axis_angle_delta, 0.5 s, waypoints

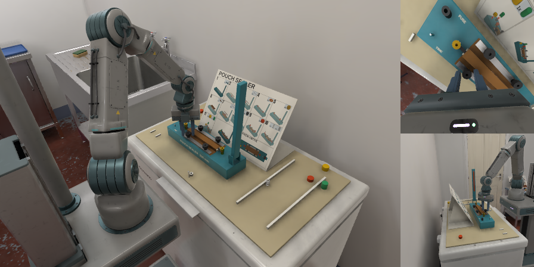R 443 201 94, 0 0 -100, 77 -64 0, 30. Base. Camera -73 -601 764, 48 66 -58, 78 -62 -6

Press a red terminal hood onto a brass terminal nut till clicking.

position: 1.3 1.5 2.3; rotation: -0.09 -0.08 0.99 5.8
base: 0.0 0.0 0.0
